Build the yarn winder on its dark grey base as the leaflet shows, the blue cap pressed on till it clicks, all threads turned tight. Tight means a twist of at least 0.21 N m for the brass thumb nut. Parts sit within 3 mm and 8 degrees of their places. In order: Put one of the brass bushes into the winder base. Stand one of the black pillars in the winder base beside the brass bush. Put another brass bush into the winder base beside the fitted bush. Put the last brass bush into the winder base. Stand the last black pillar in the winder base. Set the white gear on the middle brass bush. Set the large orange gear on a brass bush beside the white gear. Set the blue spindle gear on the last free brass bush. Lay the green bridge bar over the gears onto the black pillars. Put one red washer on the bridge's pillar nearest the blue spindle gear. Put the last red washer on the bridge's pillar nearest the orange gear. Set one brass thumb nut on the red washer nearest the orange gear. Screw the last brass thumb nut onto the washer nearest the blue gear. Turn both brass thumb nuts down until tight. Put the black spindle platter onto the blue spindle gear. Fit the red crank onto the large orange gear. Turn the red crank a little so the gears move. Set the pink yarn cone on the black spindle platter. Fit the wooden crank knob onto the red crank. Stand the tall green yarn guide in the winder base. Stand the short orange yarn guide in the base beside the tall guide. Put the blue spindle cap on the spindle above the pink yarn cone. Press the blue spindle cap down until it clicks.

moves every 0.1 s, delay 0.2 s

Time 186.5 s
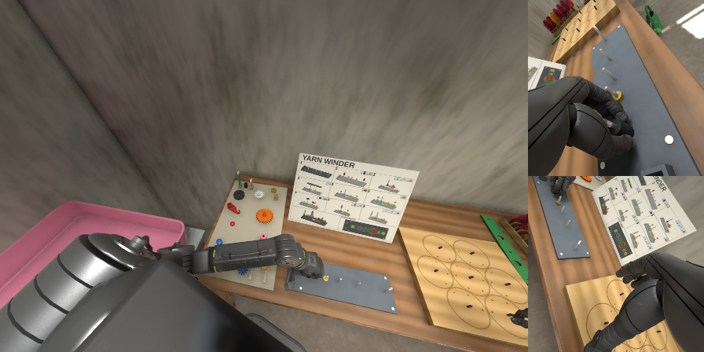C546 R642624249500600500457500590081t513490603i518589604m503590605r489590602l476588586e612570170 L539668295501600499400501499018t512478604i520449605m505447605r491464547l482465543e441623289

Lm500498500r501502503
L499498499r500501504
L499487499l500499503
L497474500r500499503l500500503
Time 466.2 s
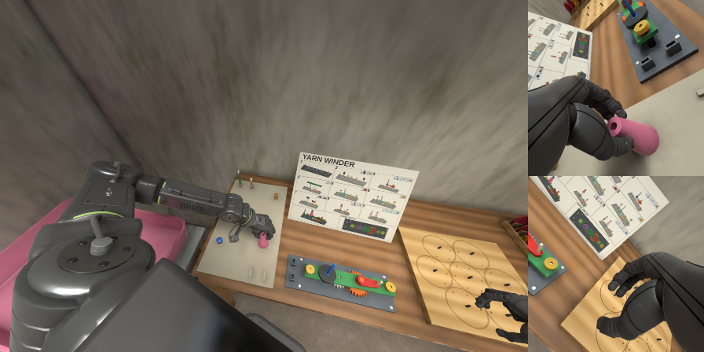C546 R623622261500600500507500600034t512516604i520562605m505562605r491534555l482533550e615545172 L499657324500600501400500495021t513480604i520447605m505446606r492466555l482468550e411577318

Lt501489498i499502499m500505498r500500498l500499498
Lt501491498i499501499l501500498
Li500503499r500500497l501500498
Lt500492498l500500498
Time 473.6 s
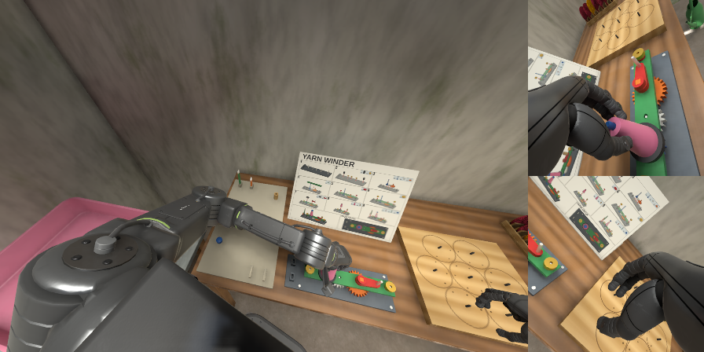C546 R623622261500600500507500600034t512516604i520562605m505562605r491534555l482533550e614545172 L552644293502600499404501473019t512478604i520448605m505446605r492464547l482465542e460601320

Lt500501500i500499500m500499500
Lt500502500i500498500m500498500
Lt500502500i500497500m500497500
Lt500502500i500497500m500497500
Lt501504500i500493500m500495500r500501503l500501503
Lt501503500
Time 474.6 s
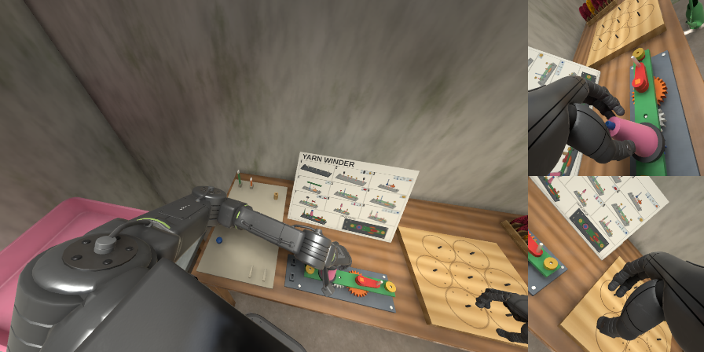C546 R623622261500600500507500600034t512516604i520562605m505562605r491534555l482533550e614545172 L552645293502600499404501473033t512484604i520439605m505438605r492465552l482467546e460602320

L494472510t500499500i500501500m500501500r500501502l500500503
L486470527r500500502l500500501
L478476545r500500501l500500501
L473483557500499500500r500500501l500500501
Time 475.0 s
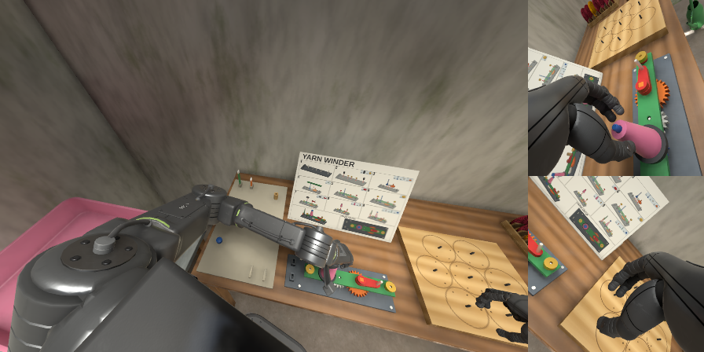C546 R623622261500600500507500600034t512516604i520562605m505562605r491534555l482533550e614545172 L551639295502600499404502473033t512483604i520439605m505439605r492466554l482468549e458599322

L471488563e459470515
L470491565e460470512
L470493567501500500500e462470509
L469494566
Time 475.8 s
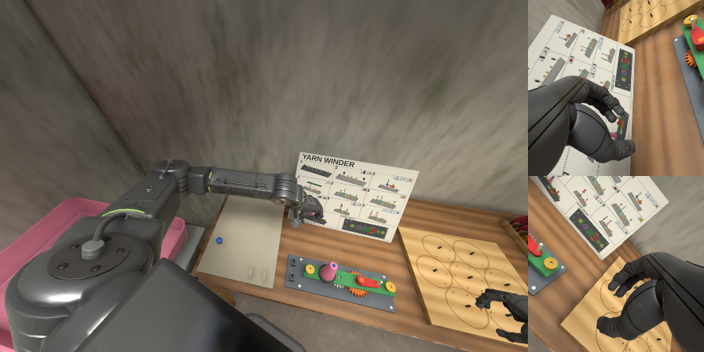C546 R623622261500600500507500600034t512516604i520562605m505562605r491534555l482533550e614545172 L535633332501600499404501473031t512483604i520439605m505439605r492466556l482468550e436582328

L469499567501499501500
L469499567
L469500566
L469501566
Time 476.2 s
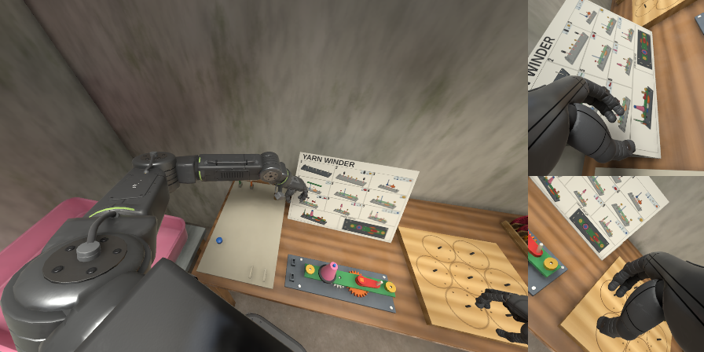C546 R623622261500600500507500600034t512516604i520562605m505562605r491534555l482533550e615545171 L526632353501600499404501473031t512483604i520439605m505439605r492466556l482468550e431578328

L473510560
L478526548
L485544532
L491559517e521524497
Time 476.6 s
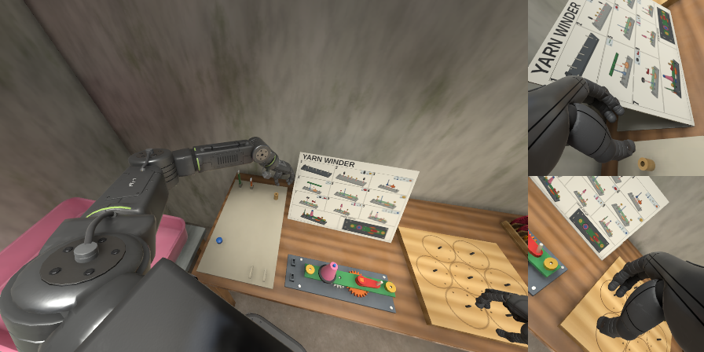C546 R623622261500600500507500600034t512516604i520562605m505562605r491534555l482533550e615545171 L517634373501600499404501472031t512483604i520439605m505439605r492466556l482468550e433578329

L496563506
L498559500
L499545498
hold
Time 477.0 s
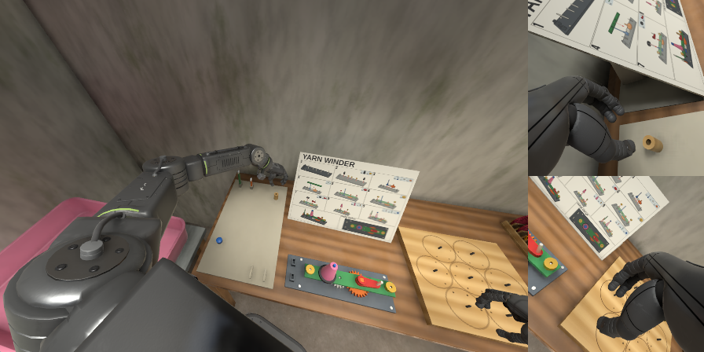C546 R623622261500600500507500600034t512516604i520562605m505562605r491534555l482533550e615545171 L514650380501600500404501472031t512483604i520439605m505439605r492466556l482468550e439585328

L499512498
hold
L499501499
hold
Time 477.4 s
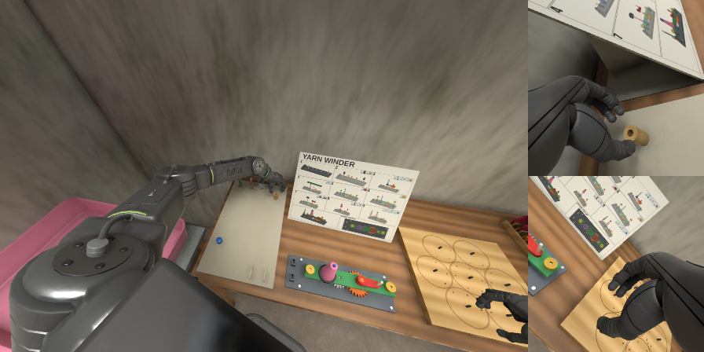C546 R623622261500600500507500600034t512516604i520562605m505562605r491534555l482533550e614545171 L514659379501600500404501472031t512483604i520439605m505439605r492466556l482468550e442588327

hold
L499506499
L500513499500500501500
L500519499
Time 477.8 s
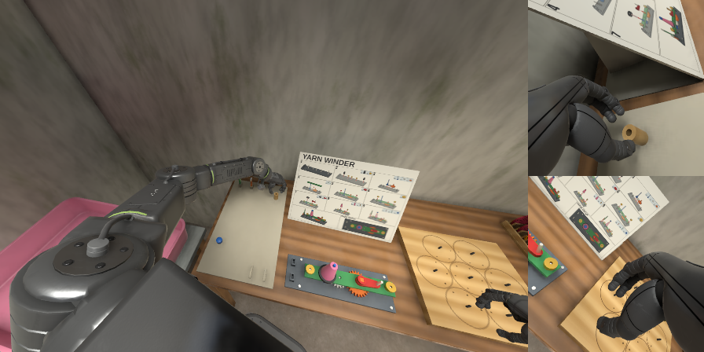C546 R623622261500600500507500600034t512516604i520562605m505562605r491534555l482533550e615545171 L514660380501600500404501472031t512483604i520439605m505439605r492466556l482468550e442589327

L500519500
L500514499
hold
L499502499
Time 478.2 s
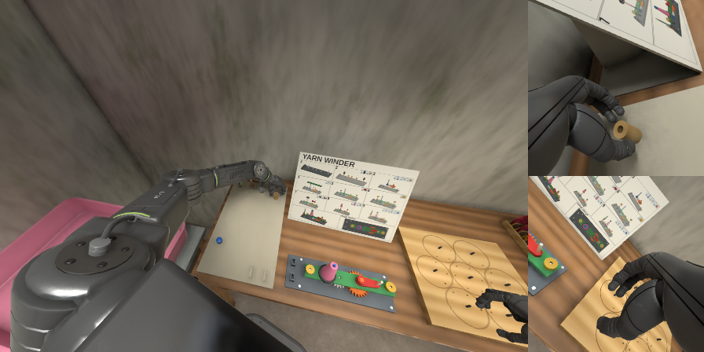C546 R623622261500600500507500600034t512516604i520562605m505562605r491534555l482533550e614545171 L514665380500600500404500472031t512483604i520439605m505439605r492466556l482468550e445592326

Lt500497500i500502500m500503500
Lt500495500i500504500m500505500
Lm500505500
Lt500496500i500504500m500505500
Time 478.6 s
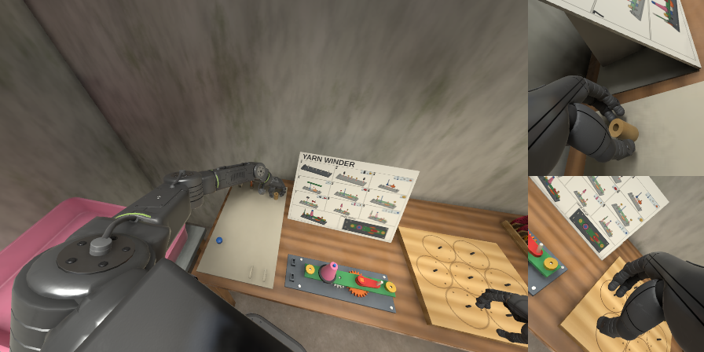C546 R623622261500600500507500600034t512516604i520562605m505562605r491534555l482533550e615545171 L514666379500600500404500472027t512481604i520441605m505442605r492466556l482468550e445592325

Lt500496500i500504500m500505500
Lt500496500m500505500
Lt500496500i500504500m500505500
Lt500501500i500504501m500500499
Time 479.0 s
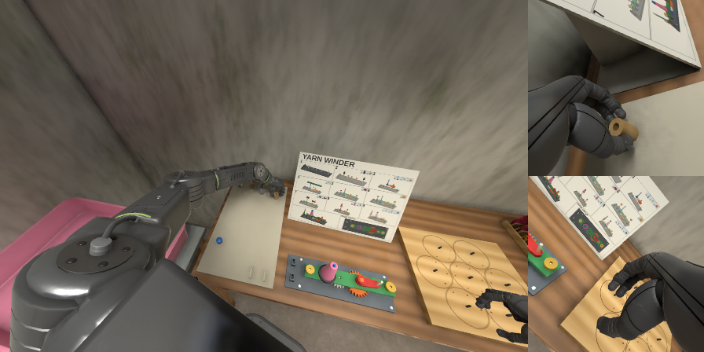C546 R623622261500600500507500600034t512516604i520562605m505562605r491534555l482533550e614545171 L514666380500600500404500472018t512477605i520446605m505447606r492466556l482468550e445592325

Li500504500
Li500505500
Lt500497500i500502500m500501500
Lt501491498i499502499m500503499r500500499l501500499
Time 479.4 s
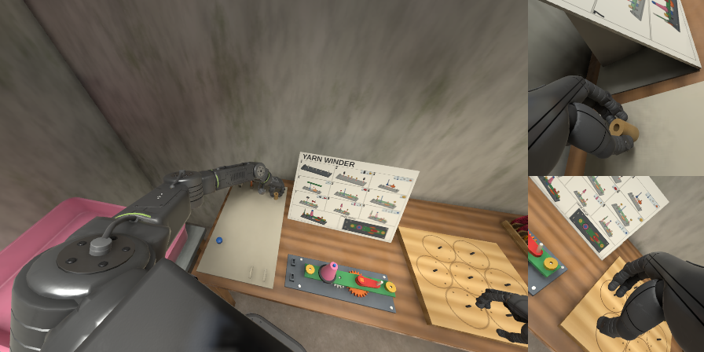C546 R623622261500600500507500600034t512516604i520562605m505562605r491534555l482533550e614545171 L514666380500600500404500472018t512478605i520450606m505447605r492466556l482468550e445592325

Lr500500497l501500498
Li499503499
Lt501493498i500504499m500504499l501500498
Lt501492498i499505498r500500498l500500498
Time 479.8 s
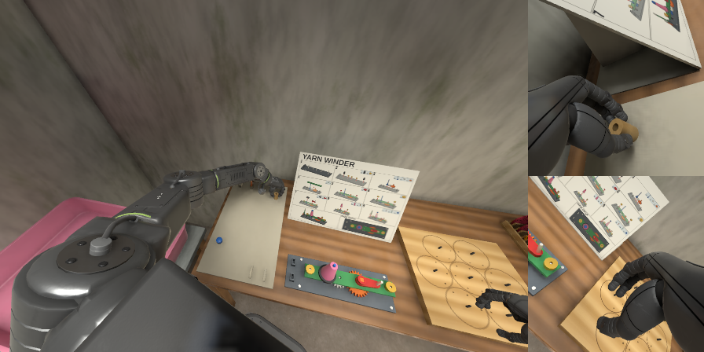C546 R623622261500600500507500600034t512516604i520562605m505562605r491534555l482533550e615545171 L514666380500600500404500472015t513476604i520449605m505447605r492466553l482468549e445592325

Lr500500498
Lr500500498l500500498
Lr500500498
L499497499t500491498m500505498r500500498l501499498
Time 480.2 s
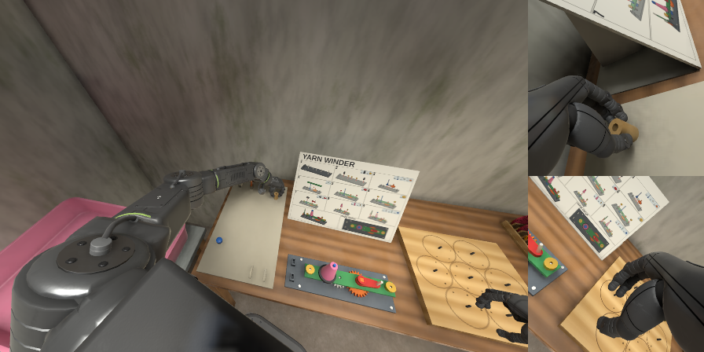C546 R623622261500600500507500600034t512516604i520562605m505562605r491534555l482533550e614545171 L514666380500600500404500472015t513476604i520450605m505448605r492466551l482467547e445592325

L499485499r500500498
L499470500r500499498l500499498
L499451500
L499437499e477469510
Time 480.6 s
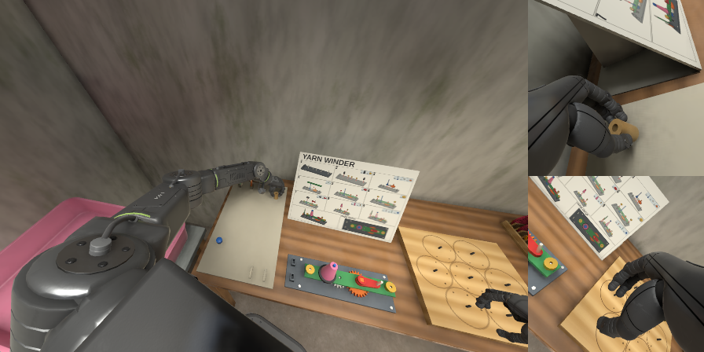C546 R623622261500600500507500600034t512516604i520562605m505562605r491534555l482533550e614545171 L514663379500600500404500472015t512476604i519450605m505448605r492466549l483466544e444590326

L500428498t501489497i500505499m500505498r499499499l500499499e477464510
L501427494t501488497m500506498
L509442477
L517462458m500506497r500499499
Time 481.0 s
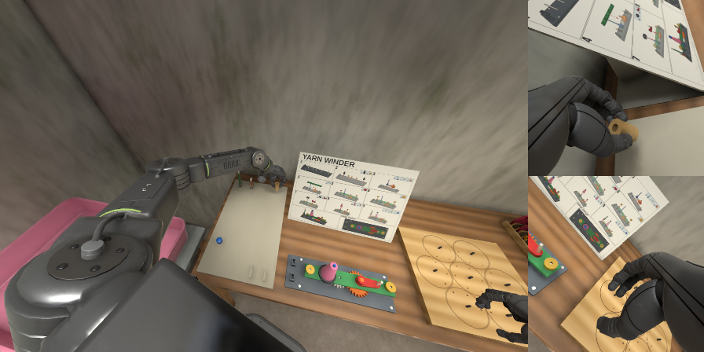C546 R623622261500600500507500600034t512516604i520562605m505562605r491534555l482533550e615545171 L515643379500600501404500472014t512475604i520450605m505448605r491465548l482465543e436580329

L525481441
L529492433500501499500
L532497430
L533500429
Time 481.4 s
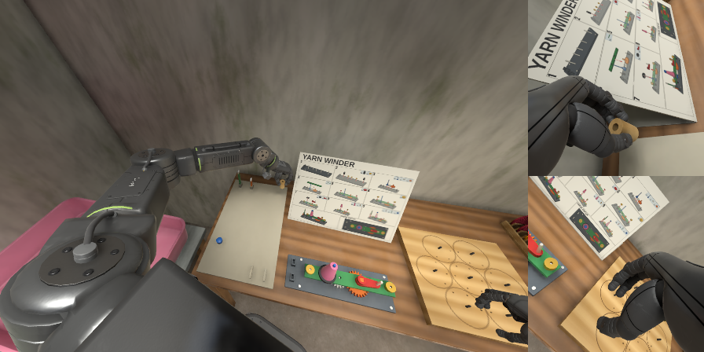C546 R623622261500600500507500600034t512516604i520562605m505562605r491534555l482533550e615545171 L521633365499600501404500472014t512475604i520450605m505448605r491464547l482465543e432577329

L535501430500500499500e517510502
L536502432e524514502
L539503433
L541503435501500499500
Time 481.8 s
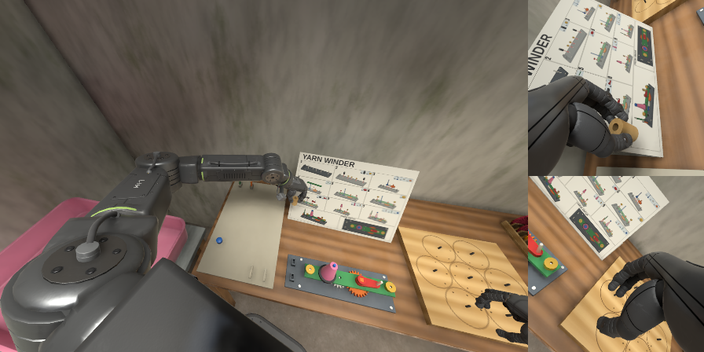C546 R623622261500600500507500600034t512516604i520562605m505562605r491534555l482533550e615545171 L532634343500600501404500473014t512475604i520450605m505448605r491464547l482465543e435580329

L544503437
L546503439
L548504441
L551505443e561521488
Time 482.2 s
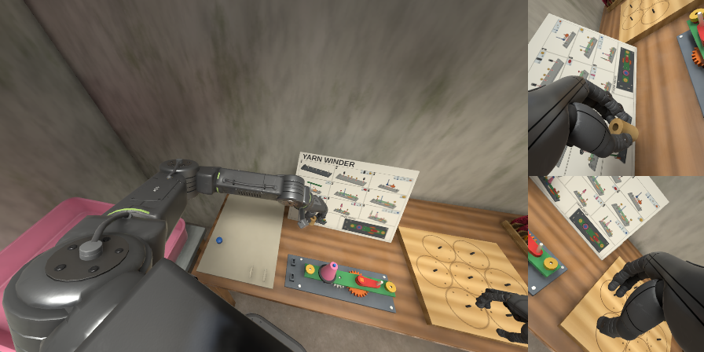C546 R623622261500600500507500600034t512516604i520562605m505562605r491534555l482533550e614545171 L545635324500600502404501473014t512475604i520450605m505448605r491464547l482465543e448587329

L554506445e565519484
L556507449501500499500t501492498i499504499m500505499e567516480
L558507450t502491497m500505498e567514475
L558507452t502489497i499505498m500506498e566511471
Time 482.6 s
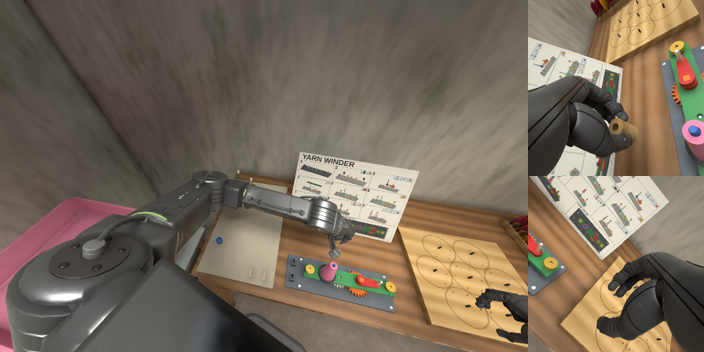C546 R623622261500600500507500600034t512516604i520562605m505562605r491534555l482533550e614545172 L562637307500600502404501473014t512475605i520450605m505448605r491464547l482465543e467594324

L559507452501500499500t501488497i498506498m500507497e566508466
L557509454e562505463
L546514462
L533519473501500499500
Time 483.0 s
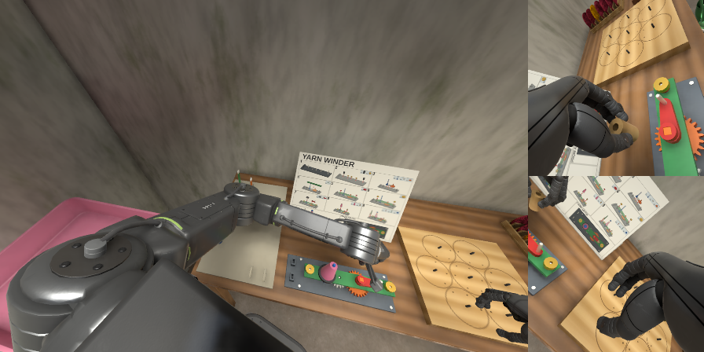C546 R623622261500600500507500600034t512516604i520562605m505562605r491534555l482533550e614545172 L580640292500600503404501473014t513475605i520450605m506448605r491464547l482465543e488596315

L518516484
L508510493
hold
hold
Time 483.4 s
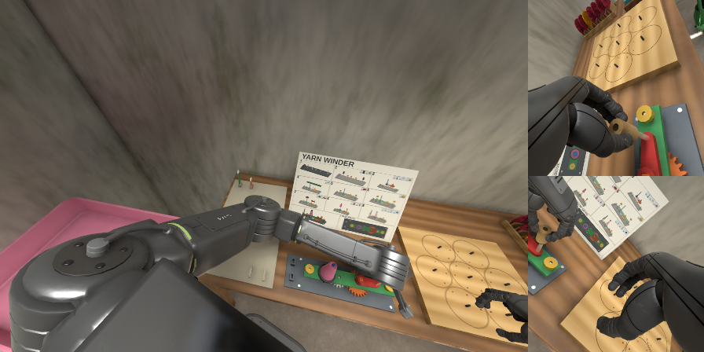C546 R623622261500600500507500600034t512516604i520562605m505562605r491534555l482533550e614545172 L589645285501600504404502473014t513476605i520450605m506448605r491464547l482465543e496598308

hold
hold
L498500500499500500500
L498501501498500501500
L498502501497500501500
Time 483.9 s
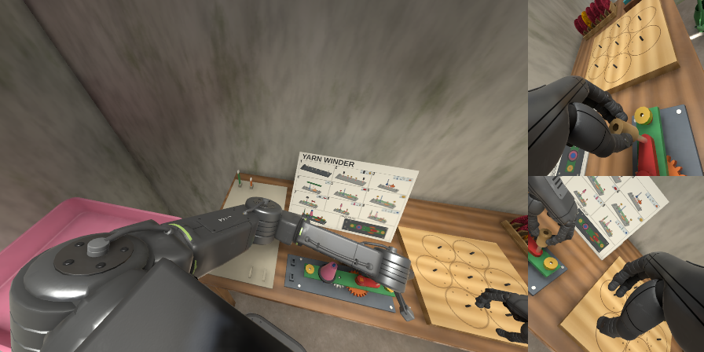C546 R623622261500600500507500600034t512516604i520562605m505562605r491534555l482533550e614545172 L589645285501600504404502473014t513476605i520450605m506448605r491464547l482465543e496598307

L498503501
L498503501
L498503500
L499503500
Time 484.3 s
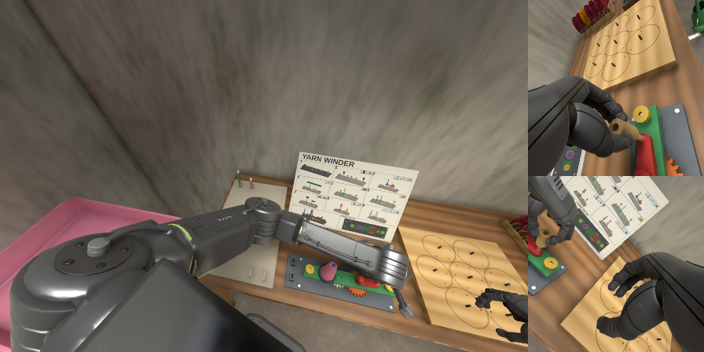C546 R623622261500600500507500600034t512516604i520562605m505562605r491534555l482533550e614545172 L589646286500600501404500473014t513476605i520450605m506448605r491464547l482465543e496598307

L499504499
L499505499
L499506499
L499506500
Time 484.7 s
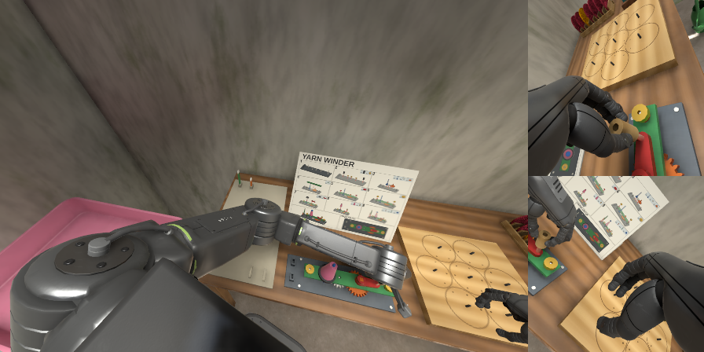C546 R623622261500600500507500600034t512516604i520562605m505562605r491534555l482533550e614545172 L589647286500600501404500473014t513476605i520450605m506448605r491464547l482465543e496599307

L499506500500500501500
L498506500500500502500
L498506499
L499507499501500502500
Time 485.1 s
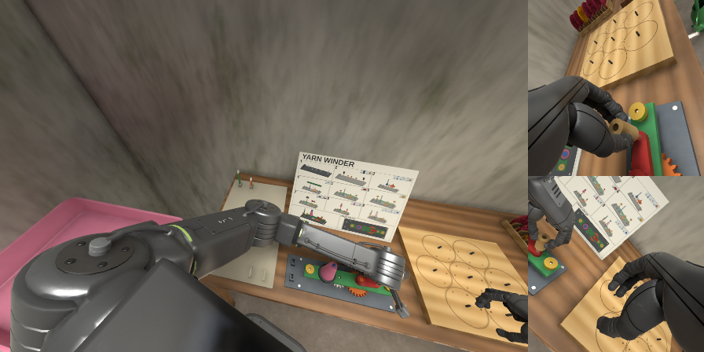C546 R623622261500600500507500600034t512516604i520562605m505562605r491534555l482533550e614545172 L589650286499600501404500473014t513476605i520450605m506448605r491464547l482465543e496600306

L499507500501500502500
L499507500501500503500i500505498
L499506500
L499506499500500502500
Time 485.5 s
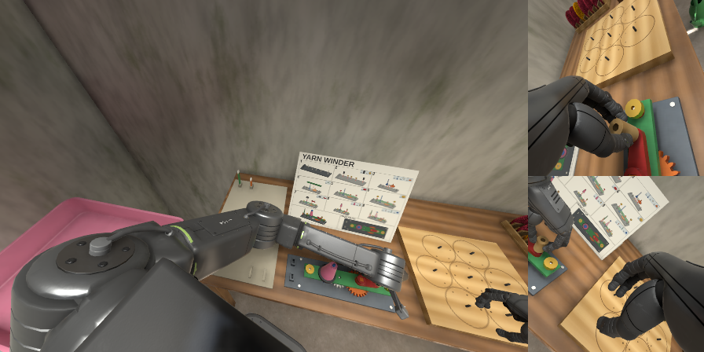C546 R623622261500600500507500600034t512516604i520562605m505562605r491534555l482533550e614545172 L589652286497600502404497473014t513475605i520450605m506448605r491464547l482465543e497600305

L499506499t500490497i499503499m499506497
L499505499500500501500t500492498m499505498
hold
hold
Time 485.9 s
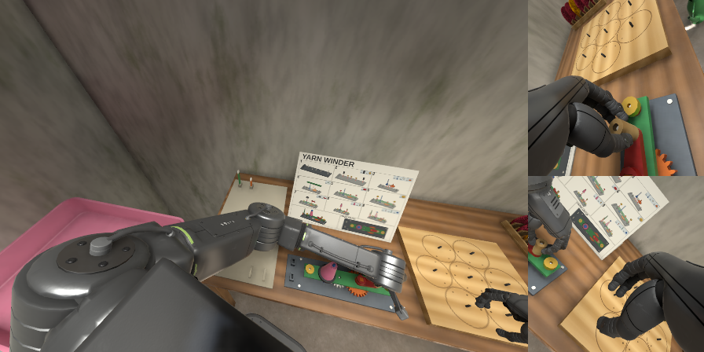C546 R623622261500600500507500600034t512516604i520562605m505562605r491534555l482533550e614545172 L589654285495600502404495473014t513476605i520450605m505448605r491464547l482465543e498600304

hold
Lt500490497i499504499
Lt500489497m500506498
Lt500488497i499505499
Lm500507497
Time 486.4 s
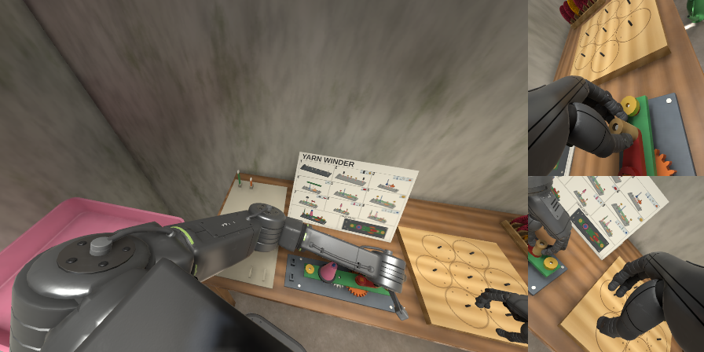C546 R623622261500600500507500600034t512516604i520562605m505562605r491534555l482533550e614545172 L589654286494600502404495473014t513475604i520450605m505448605r491464547l482465543e498600304

L498500501t500489497
L498499503i499505498
L498499505
L499499506
hold
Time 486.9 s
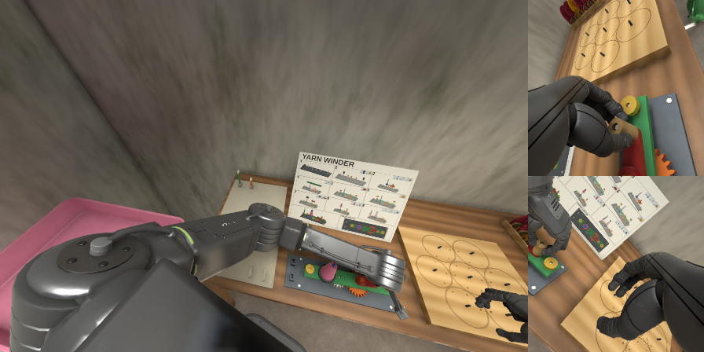C546 R623622261500600500507500600034t512516604i520562605m505562605r491534555l482533550e614545172 L589654286494600502404495473014t513475605i520450605m505448605r491464547l482465543e498600304

hold
L498500500
L498500497t500493498i500503499m500505498
L498500495
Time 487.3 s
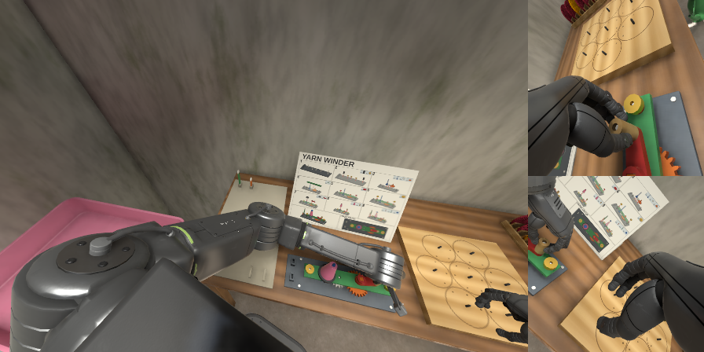C546 R623622261500600500507500600034t512516604i520562605m505562605r491534555l482533550e614545172 L589654287494600502404495473014t513475605i520450605m505448605r491464547l482465543e498600304

L498500494t500492498
Lt500490497i499504499m500506498
L498500497t500489497
Li499505499m500507497
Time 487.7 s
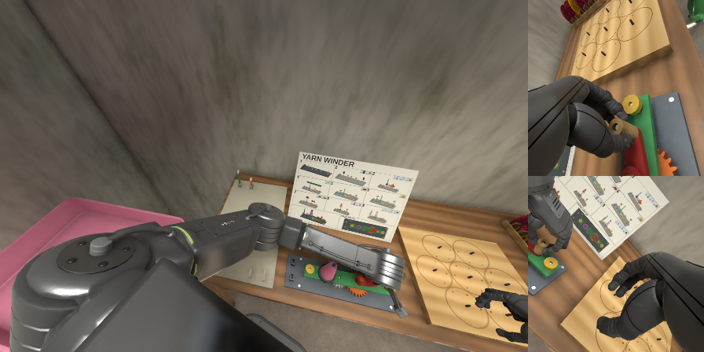C546 R623622261500600500507500600034t512516604i520562605m505562605r491534555l482533550e614545172 L589654286494600502404495473014t513475604i521450605m505448605r491464547l482465543e498600304

L498500499t500490497
Lt501489497
hold
hold
